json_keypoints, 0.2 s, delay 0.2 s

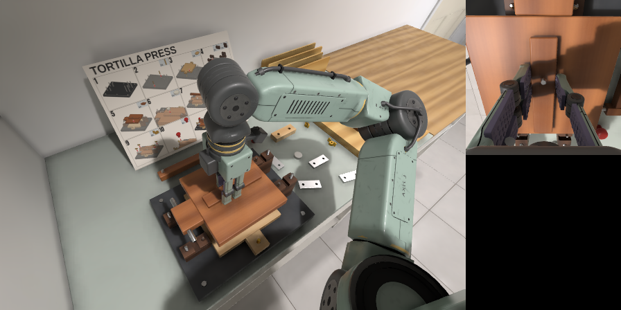R 508 153 1017, -1 0 -100, 95 32 -1, 30. Base. Camera 261 218 1444, 60 -19 -78, -26 -96 3
{"arm": {"points": [508.3, 153.2, 1137.1, 484.2, 145.0, 1017.3, 531.1, 160.9, 1017.0]}, "base": [0.0, 0.0, 0.000]}

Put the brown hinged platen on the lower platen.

{"arm": {"points": [507.5, 153.1, 1110.8, 497.4, 149.6, 990.9, 516.4, 156.0, 990.8]}, "base": [0.1, 0.0, 0.000]}
